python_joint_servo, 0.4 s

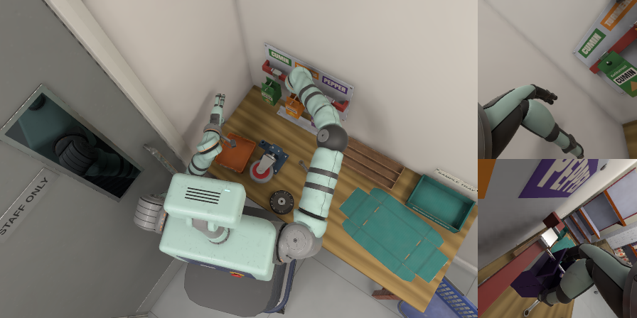R joints 106 34 -114 61 -116 129 -80, 532 -213 1087, -9 5 -99, -36 -93 -1, 54, tips 13 6 104, 18 73 105, 3 73 105. L joints 23 9 -21 131 2 -96 59, 490 149 1123, 64 9 -76, -76 -11 -65, 81, tips 13 10 103, 18 -89 104, 3 -90 105. Torso joints 337. Base. Camera -110 -254 2406, 30 21 -93, 23 -96 -15
right.servo_j([1.851, 0.588, -1.987, 1.057, -2.020, 2.251, -1.388])
right.gripper.move(0.054)
right.move_thumb(0.013, 0.006, 0.104)
right.move_index(0.018, 0.073, 0.105)
right.move_middle(0.003, 0.073, 0.105)
left.servo_j([0.393, 0.160, -0.375, 2.292, 0.041, -1.681, 1.035])
left.gripper.move(0.081)
left.move_thumb(0.013, 0.010, 0.103)
left.move_index(0.018, -0.089, 0.104)
left.move_middle(0.003, -0.090, 0.105)
torso.move(0.337)
base.move(0.000, 0.000, 0.000)

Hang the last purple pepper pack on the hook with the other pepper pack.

right.servo_j([1.859, 0.600, -1.980, 1.093, -2.018, 2.252, -1.364])
right.gripper.move(0.066)
right.move_thumb(0.014, 0.000, 0.104)
right.move_index(0.018, 0.079, 0.105)
right.move_middle(0.003, 0.079, 0.105)
left.move_middle(0.003, -0.089, 0.105)
